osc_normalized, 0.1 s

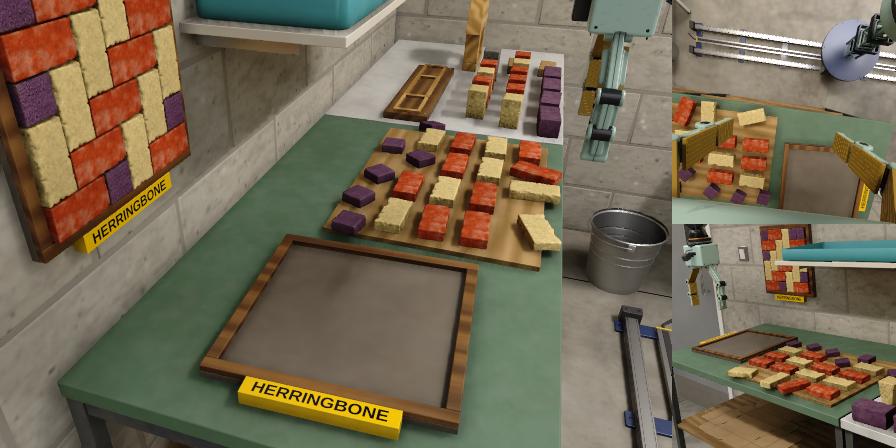R 515 -503 278, -1 0 -100, 0 100 0, 176. Base. Camera 621 408 622, 27 -81 -52, -95 -32 1

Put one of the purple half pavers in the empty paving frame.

[0.139, 0.000, 0.010, 0.000, 0.000, 0.000, -1.00, 0.000, 0.000, 0.000]
